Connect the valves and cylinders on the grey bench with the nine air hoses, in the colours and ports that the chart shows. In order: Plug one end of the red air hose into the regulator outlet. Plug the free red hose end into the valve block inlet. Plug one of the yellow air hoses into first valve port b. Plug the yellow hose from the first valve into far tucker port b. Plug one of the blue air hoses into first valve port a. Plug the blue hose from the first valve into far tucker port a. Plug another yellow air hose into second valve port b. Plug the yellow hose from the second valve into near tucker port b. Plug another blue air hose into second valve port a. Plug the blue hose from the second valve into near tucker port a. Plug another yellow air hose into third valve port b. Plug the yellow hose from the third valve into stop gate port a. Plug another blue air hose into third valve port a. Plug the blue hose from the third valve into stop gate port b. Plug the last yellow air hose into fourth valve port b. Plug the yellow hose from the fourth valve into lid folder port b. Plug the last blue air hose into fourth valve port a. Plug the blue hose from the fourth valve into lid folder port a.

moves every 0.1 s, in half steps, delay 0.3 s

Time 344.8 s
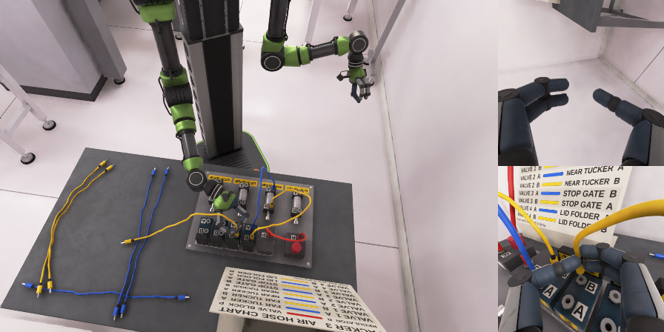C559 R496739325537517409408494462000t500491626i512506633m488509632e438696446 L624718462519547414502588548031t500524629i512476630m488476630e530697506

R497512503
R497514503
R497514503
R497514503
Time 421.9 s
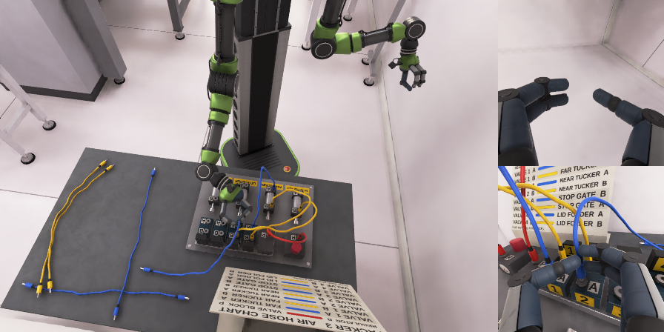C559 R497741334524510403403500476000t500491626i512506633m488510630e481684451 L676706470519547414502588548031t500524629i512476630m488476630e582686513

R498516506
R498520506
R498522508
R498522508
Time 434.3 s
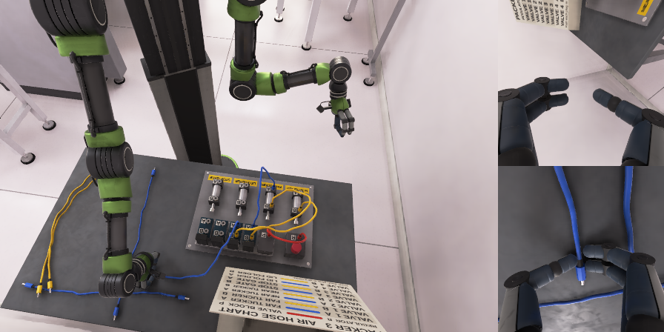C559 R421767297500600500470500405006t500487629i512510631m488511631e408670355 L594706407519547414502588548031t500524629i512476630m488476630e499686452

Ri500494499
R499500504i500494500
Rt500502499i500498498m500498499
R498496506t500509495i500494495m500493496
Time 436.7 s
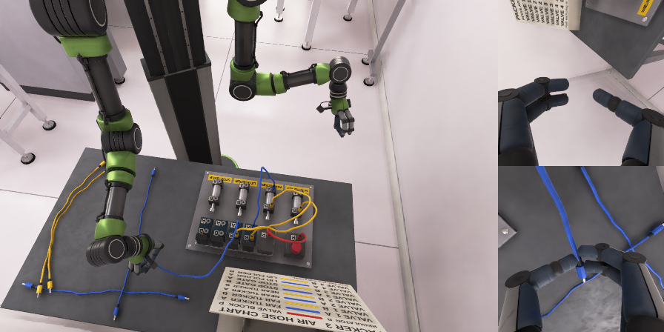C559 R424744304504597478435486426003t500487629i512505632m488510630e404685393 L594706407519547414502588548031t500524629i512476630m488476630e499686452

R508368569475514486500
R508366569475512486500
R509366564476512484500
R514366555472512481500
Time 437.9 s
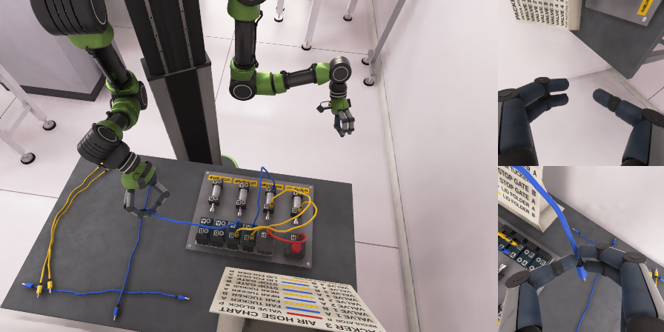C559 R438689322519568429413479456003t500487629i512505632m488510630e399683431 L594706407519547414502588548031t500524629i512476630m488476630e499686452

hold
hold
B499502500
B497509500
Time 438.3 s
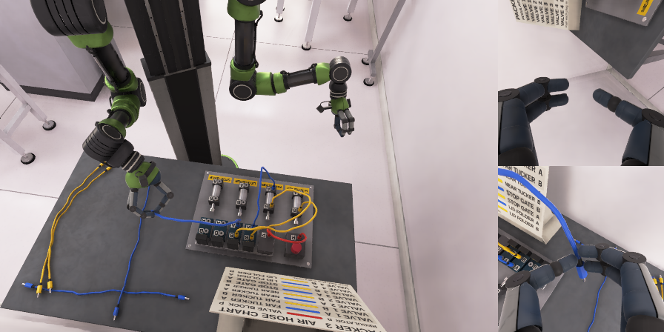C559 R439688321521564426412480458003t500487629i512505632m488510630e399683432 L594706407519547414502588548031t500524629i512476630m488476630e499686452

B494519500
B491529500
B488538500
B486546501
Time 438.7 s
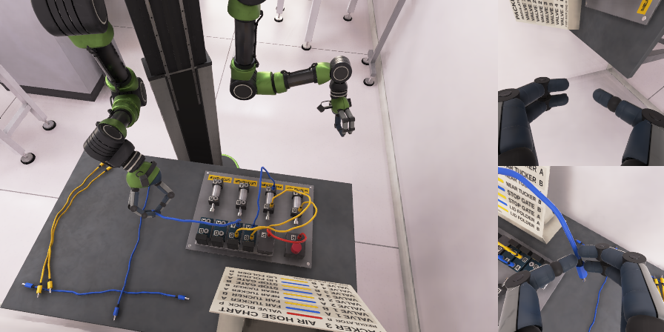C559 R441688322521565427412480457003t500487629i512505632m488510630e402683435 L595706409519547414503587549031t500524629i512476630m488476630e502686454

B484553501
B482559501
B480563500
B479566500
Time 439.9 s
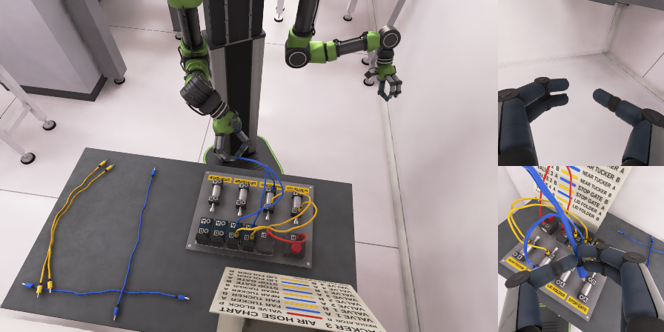C559 R498687371521564426412479457003t500487629i512505632m488510630e457683482 L653707458519547414502588548031t500524629i512476630m488476630e558686502

Rt500507496i500493495m500495497 B493524500
Rm500494497 B496515500
Rt500508496i500492495
Rt500508496m500494497
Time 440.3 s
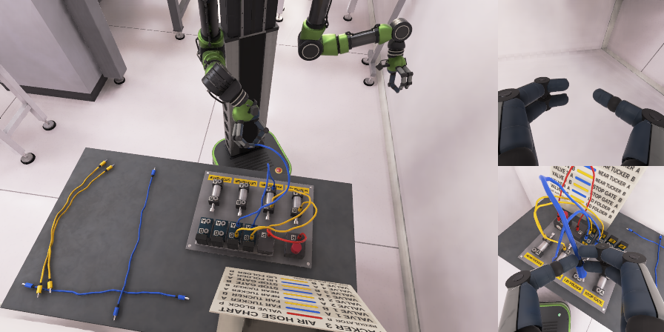C559 R510687381521564426412480457002t500488628i512505632m488510630e469683492 L664706468519547414502588548031t500524629i512476630m488476630e569686512

Rt500508495i500491494
Rt500509495m500493496
hold
Rt500509495i500490494m500492496
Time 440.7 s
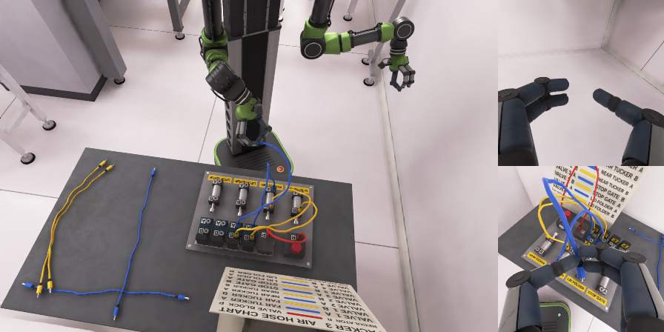C559 R510688381521565427412480457001t500489628i512505632m488510630e470683493 L665706468519547414502588548031t500524629i512476630m488476630e570686513

Rt500510494i500490493
Ri500489493
Rm500491495
Rt500511493i500488492
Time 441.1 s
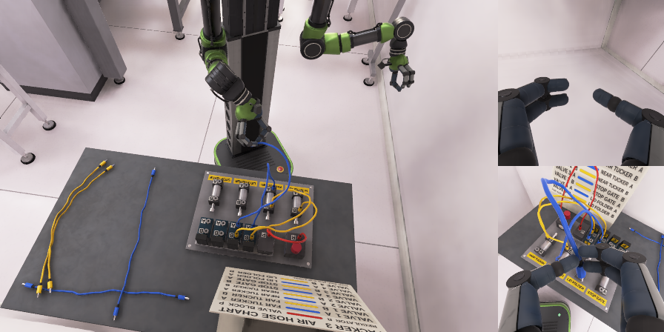C559 R511688382521564426412480457001t500489628i512505632m488509630e470683493 L665706469519547414502588548031t500524629i512476630m488476630e570686513

hold
Rm500490495
Rt500512492i500487491m500490494
R506500506497498497500
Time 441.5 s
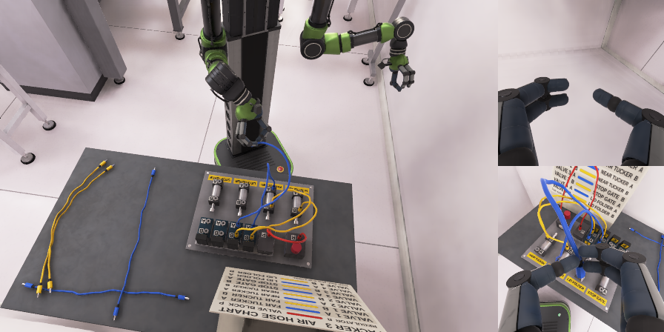C559 R511688382521564426412480457000t500490627i512505632m488509630e470683493 L665706469519547414502588548031t500524629i512476630m488476630e571686513

R526502518492496487500t500512492i500486491m500489494
R555508532484490476500
R588520540477486466500
R614534538473484460500
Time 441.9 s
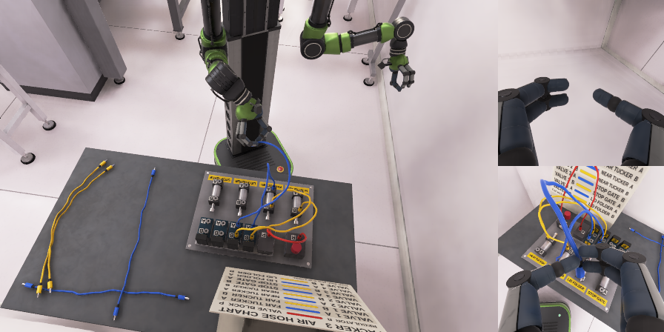C559 R512688382523563426412481457000t500490626i512505632m488509630e469682494 L665706469519547414502588548031t500524629i512476630m488476630e570686513

R625550529473484460500
R631562516476484461500t500512493
R632570506478486464500i500486490
R630580499479488466500
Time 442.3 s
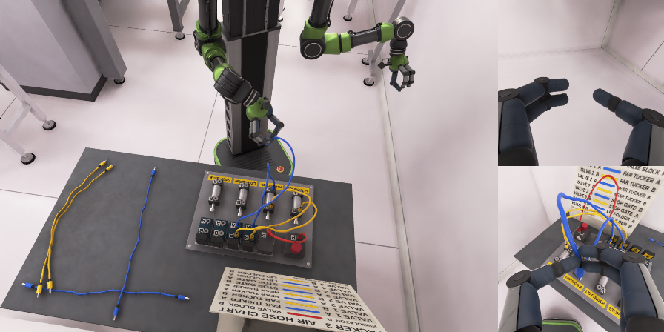C559 R529692388539547421413492452000t500490626i512505632m488509630e461679503 L665706469519547414502588548031t500524629i512476630m488476630e570686513

R621590489477494468500
R598604476477502472500m500489493
R558618455478512476500
R523624440482520484500
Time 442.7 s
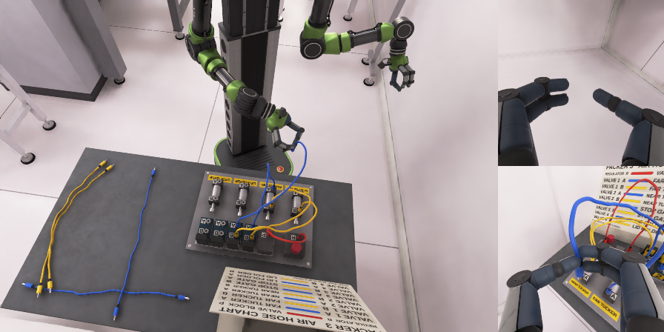C559 R550703388552528419416502446000t500491626i512505632m488509630e456681494 L665706469519547414502588548031t500524629i512476630m488476630e570686513

R504622432487522490500
R501606435491520495500
R506584447494514498500
R509564459
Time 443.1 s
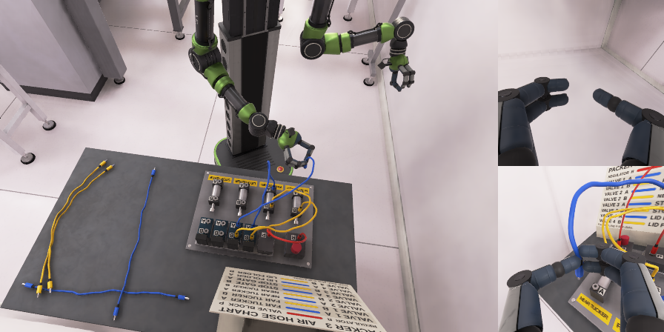C559 R558722380548513413412507453000t500491626i512505632m488509630e463685481 L665706469519547414502588548031t500524629i512476630m488476630e570686513

R510550468
R510538474
R507524485
hold
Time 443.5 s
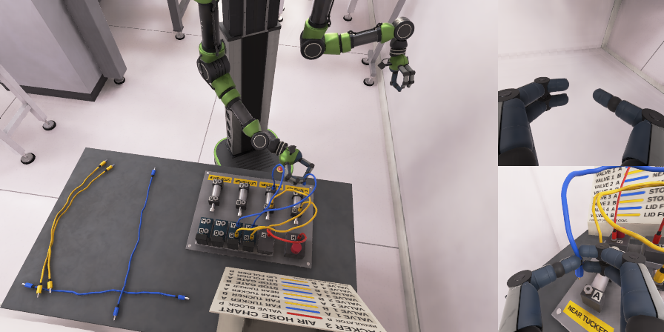C559 R559734371542511410409506458000t500491626i512505632m488509630e472686472 L665706468519547414502588548031t500524629i512476630m488476630e570686513

R500502500
hold
hold
hold
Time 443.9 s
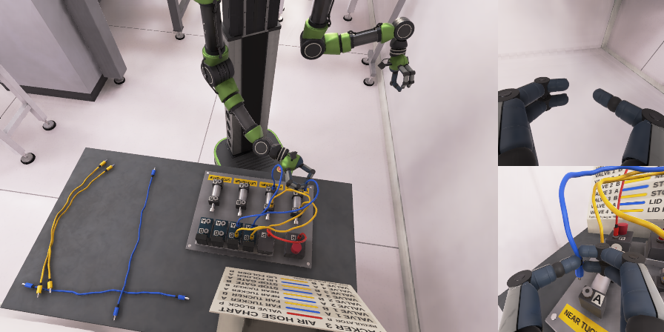C559 R560738369542511410409506458000t500491626i512505632m488509630e474686468 L665706469519547414502588548031t500524629i512476630m488476630e570686513

hold
hold
hold
hold
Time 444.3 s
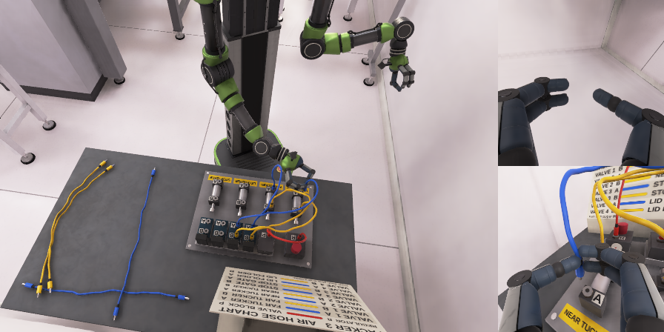C559 R560738369542511410409506458000t500491626i512505632m488509630e474686468 L665706469519547414502588548031t500524629i512476630m488476630e570686513

hold
hold
hold
hold
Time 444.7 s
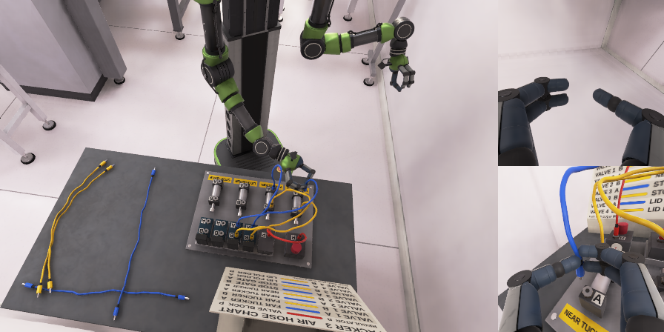C559 R560738369542511410409506458000t500491626i512505632m488509631e474686468 L665706469519547414502588548031t500524629i512476630m488476630e570686513

hold
hold
hold
hold
R497502503497500510500
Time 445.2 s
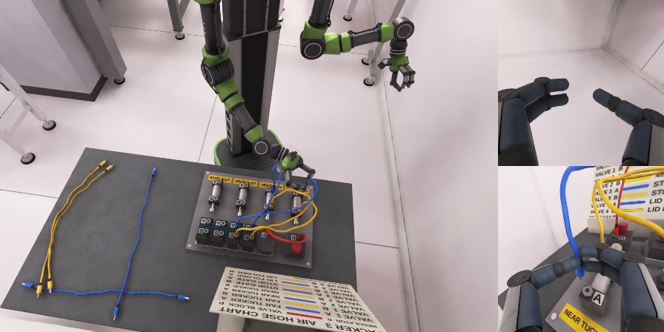C559 R560738369542511410409506458000t500491626i512505633m488509631e474686468 L665706469519547414502588548031t500524629i512476630m488476630e570686513

R494506505494498519500
R493510508492496525500
R491510508494496527500
hold
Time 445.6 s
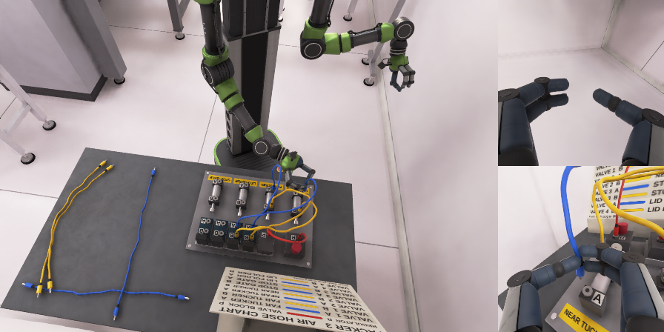C559 R560738369542511410409504458000t500491626i512505633m488510631e474686469 L665706469519547414502588548031t500524629i512476630m488476630e570686513

hold
R497500503499500504500
hold
hold
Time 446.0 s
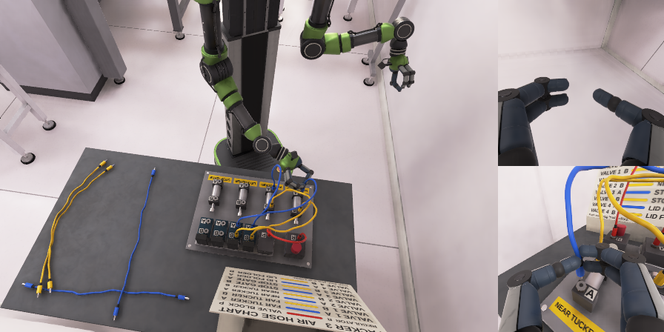C559 R559740370542514410410491457000t500491626i512505633m488510631e473686470 L665706469519547414502588548031t500524629i512476630m488476630e570686513

hold
R499504504508500502500
R498510506513500504500
R499514504513500504500
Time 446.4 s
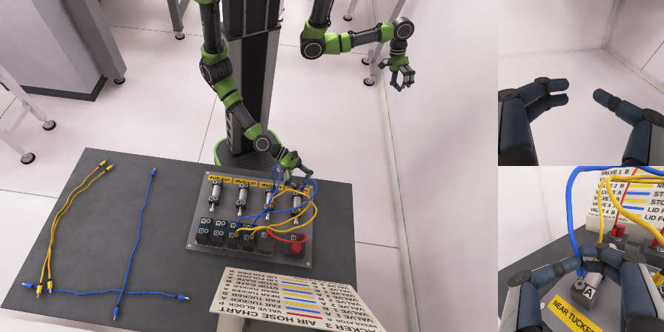C559 R559740371542514410411489457000t500491626i512505633m488510631e473686470 L665706469519547414502588548031t500524629i512476630m488476630e570686513

R500514500
R501510496
R501508496
R499506497
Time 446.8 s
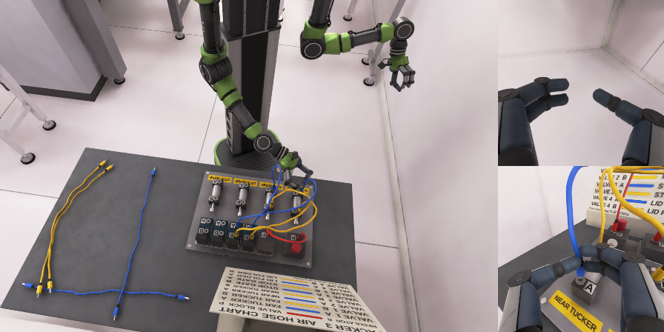C559 R559742371541520411411490456000t500492625i512505633m488510631e472686471 L665706469519547414502588548031t500524629i512476630m488476630e570686513

R499506497
hold
hold
hold
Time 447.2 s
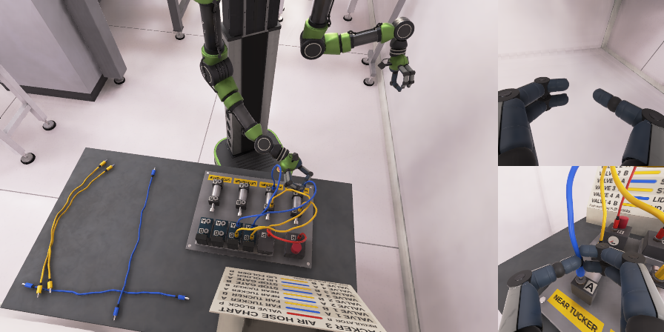C559 R559743370541521411411490456000t500492625i512505634m488510630e473686470 L665706469519547414502588548031t500524629i512476630m488476630e570686513

hold
R497502501
R497504501
R497506503
R497508501
R497510503
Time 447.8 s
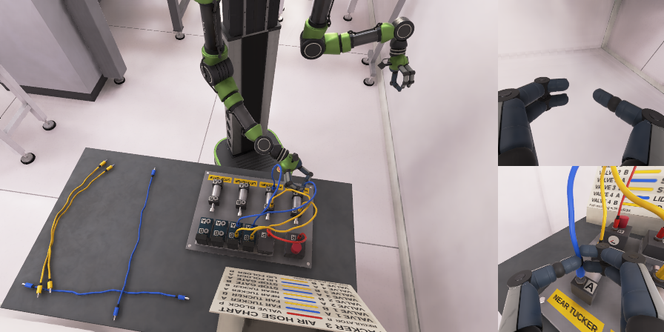C559 R559744370541521411411490456000t500492625i512506634m488510630e474686469 L665706469519547414502588548031t500524629i512476630m488476630e570686513

R497510503
R497510503
R497514503
R497518503
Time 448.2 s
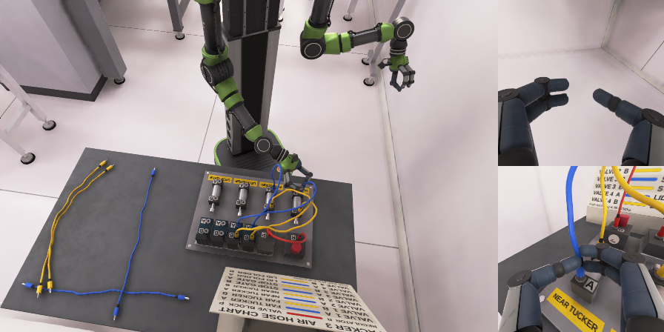C559 R559745370541521411411490456000t500492625i512506634m488510630e474686469 L665706469519547414502588548031t500524629i512476630m488476630e570686513

R497520503
R494522505
R494520505
R494518505
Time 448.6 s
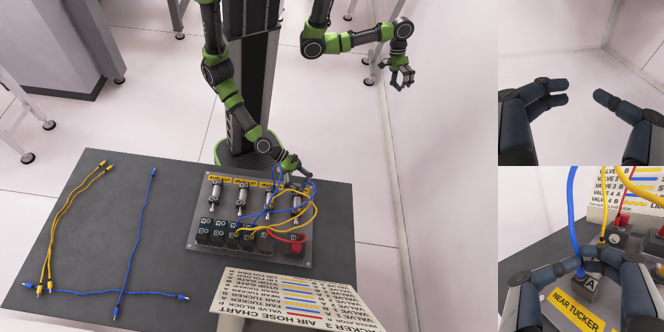C559 R559746371541520411411490456000t500492625i512505634m488510630e474686468 L665706469519547414502588548031t500524629i512476630m488476630e570686513

R495518503
R496518499
R499516497
R499516496
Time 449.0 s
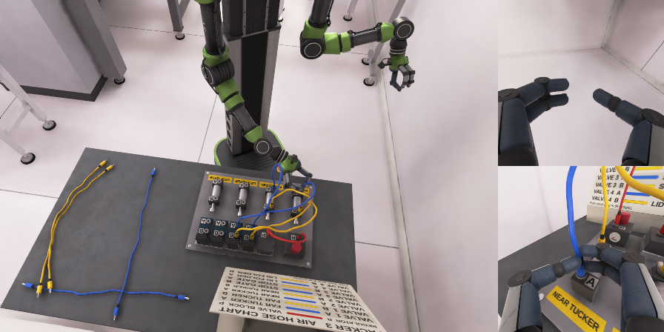C559 R559747371542520411411491456000t500492625i512506634m488510630e475686467 L665706469519547414502588548031t500524629i512476630m488476630e570686513

hold
R496514499
R496512501
hold
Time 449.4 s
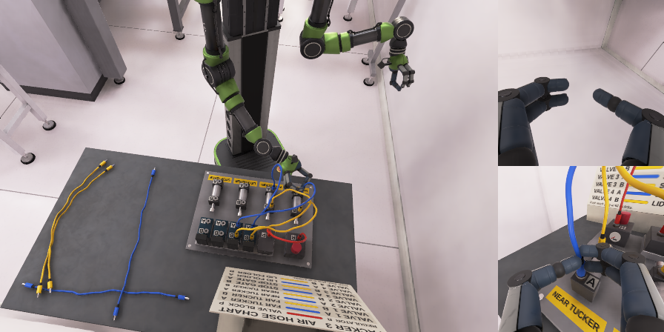C559 R559747370542520411411491456000t500492625i512506633m488510630e475686467 L665706469519547414502588548031t500524629i512476630m488476630e570686513

hold
hold
R497502501500500500500
R499494502t500510495
R499492502t500504498i500492492m500493496
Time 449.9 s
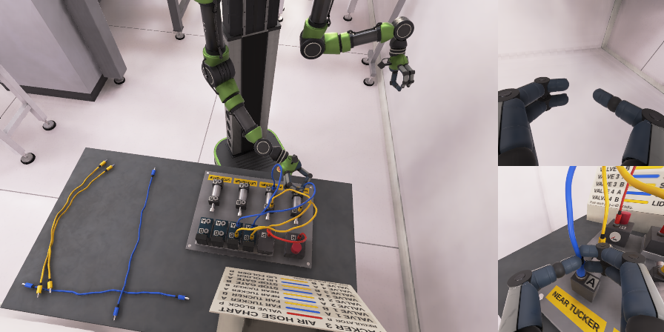C559 R559747370542520411411491456000t500492625i512506633m488510630e475686467 L665706469519547414502588548031t500524629i512476630m488476630e570686513

Rt500494502i500506496m500504499
Rt500486504i500514497m500511500
Rt500484505i500516497m500513501
Rt500486504i500514498
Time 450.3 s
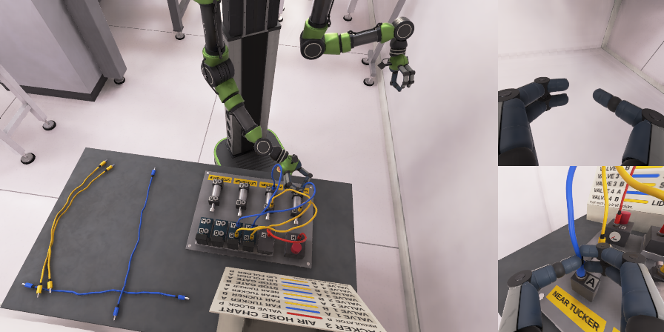C559 R559747370542521411411491456000t500492625i512508633m488510630e474686468 L665706468519547414502588548031t500524629i512476630m488476630e571686513

R497498501t500494502i500507500m500505501
Rt500499500i500502500m500501500
R497496501i500499501
R495482509
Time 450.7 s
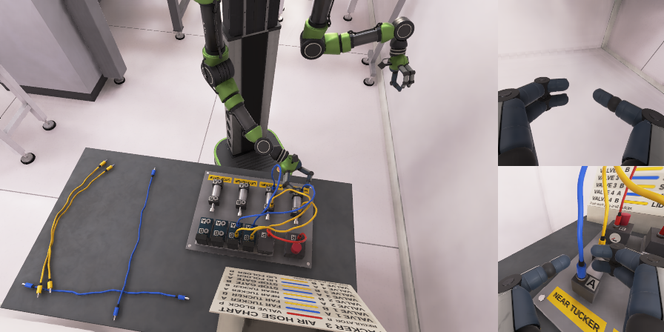C559 R560746371542520411411490456030t500475630i512523630m488522631e474686468 L665706469519547414502588548031t500524629i512476630m488476630e571686513

R490466518t500496500i500504500m500505500
R485458529t500493500i500507500m500507500
R480458538t500496500i500504500m500504500
R474464550t500491504i500510504m500510504
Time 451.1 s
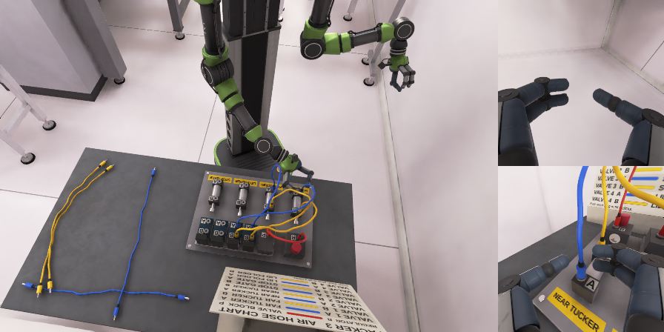C559 R559744371542521411411490456030t500476629i512523631m488523631e473686470 L665706468519547414502588548031t500524629i512476630m488476630e570686513

R470468562t500496501i500504500m500504500
R468470570t500489510i500511510m500511510
R468474568t500488513i500509512m500509512
R476482549t500489513i500508512
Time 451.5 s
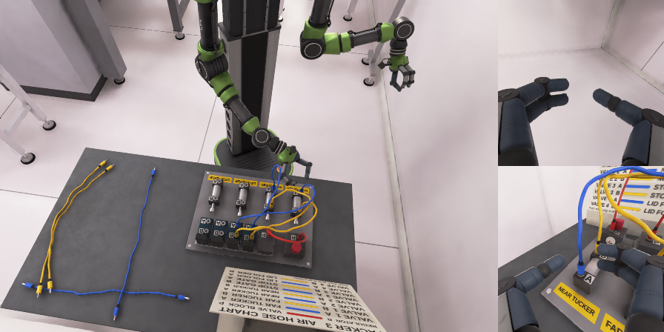C559 R556738378542521411411490456048t500467632i512532633m488532633e466685478 L665706469519547414502588548031t500524629i512476630m488476630e570686513

R485490527t500494507m500503506
Ri500503503m500503503
hold
hold
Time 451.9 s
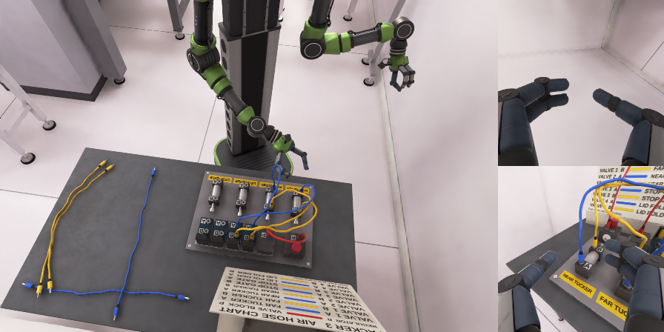C559 R552735387542521411411491456070t500455645i512542645m488541645e459683484 L665706469519547414502588548031t500524629i512476630m488476630e570686513

hold
B499497500
B497486500
B494471499
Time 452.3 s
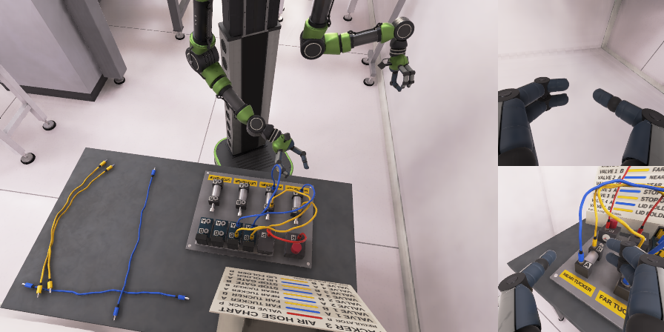C559 R552735387542520411411490456073t500454646i512544646m488544646e459683485 L665706469519547414502588548031t500524629i512476630m488476630e570686513

B491457499
B489446498
R487498500 B488440498
B488439498
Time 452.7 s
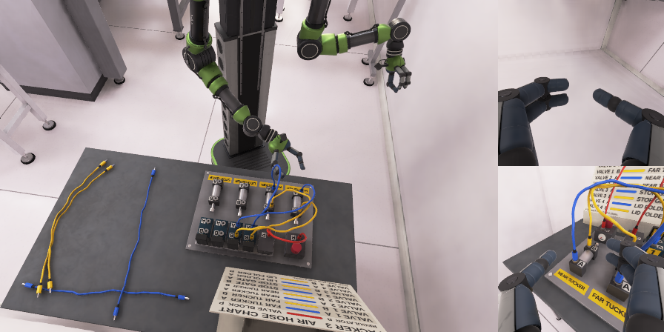C559 R543735385541521411411490456073t500454646i512544646m488544646e449683483 L656707467519547414502588548031t500524629i512476630m488476630e560686511

B488444499
B490452499
B493464499
B496479499
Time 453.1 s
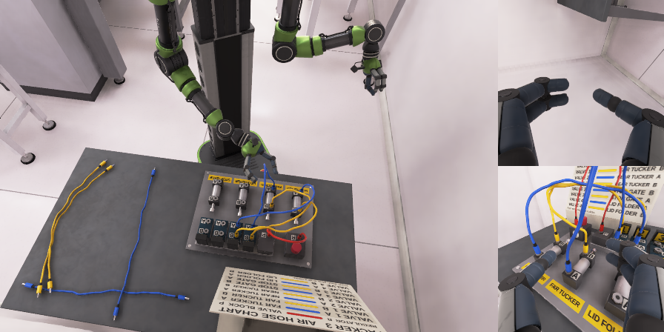C559 R515734380541520411410491456072t500454646i512544646m488544646e424683478 L629706460519547414503587548031t500524629i512476630m488476630e536686505

hold
hold
hold
hold
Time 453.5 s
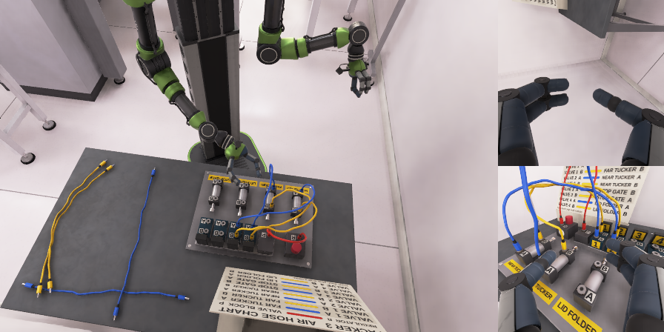C559 R505734378541520411410491457072t500454646i512544646m488544646e414683476 L619706458519547414503588548031t500524629i512476630m488476630e526686503

hold
hold
hold
hold
